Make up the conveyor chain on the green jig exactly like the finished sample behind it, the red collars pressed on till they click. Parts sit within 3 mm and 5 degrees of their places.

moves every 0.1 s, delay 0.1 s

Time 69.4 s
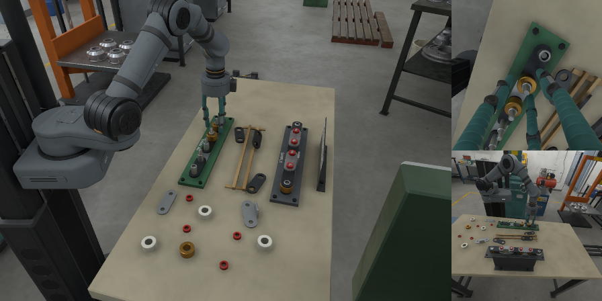C538 R492675508500600500558500582053e465566469

R500493499
R501480497
R503472487e495486482
R506473473
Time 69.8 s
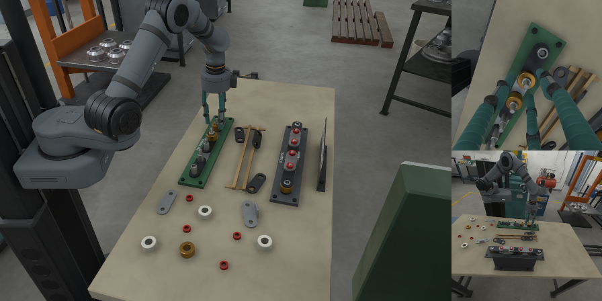C538 R492669507500600500557500582053e464563467

R511480458
R515489445
R516496438
R516499436
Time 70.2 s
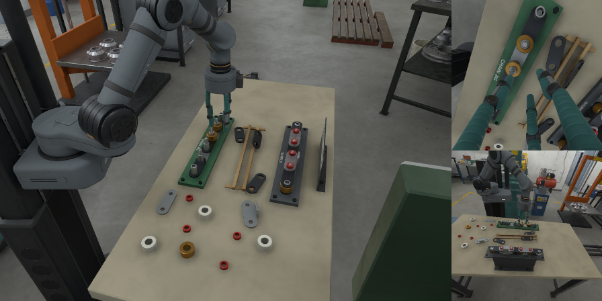C538 R498661483500600501558499582053e463555448

R516500436
R516501437
R517501437
R517501436
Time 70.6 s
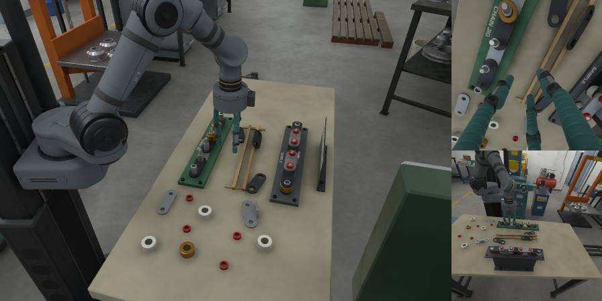C538 R504662459500600501557499582053e464553434

R517501436
R516501437
R516501437
R517501437
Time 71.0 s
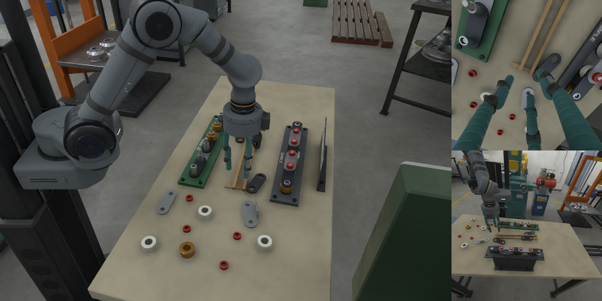C538 R513662427500600501558500582053e467553415

R517502437e506508466
R517503436e506511465
R516508437e510514467
R516517441e513519469
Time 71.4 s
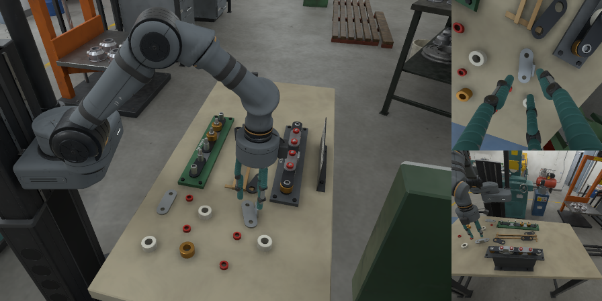C538 R519663402499600501558500582053e469556403

R513521451
R509519465
R506513481
R503506494
